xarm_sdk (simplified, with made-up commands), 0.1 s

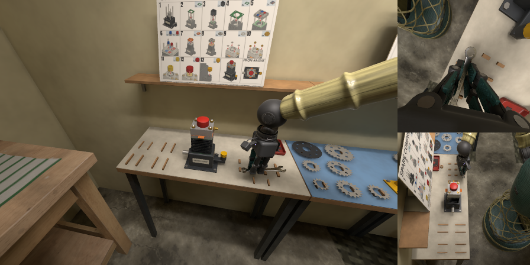R 540 -211 67, -2 0 -100, 100 4 -2, 12. Camera 138 1 509, 82 2 -57, 2 -100 0
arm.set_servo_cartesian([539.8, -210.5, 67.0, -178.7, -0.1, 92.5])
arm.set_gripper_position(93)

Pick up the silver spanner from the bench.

arm.set_servo_cartesian([544.8, -203.6, 98.8, -178.7, -0.2, 114.1])
arm.set_gripper_position(0)
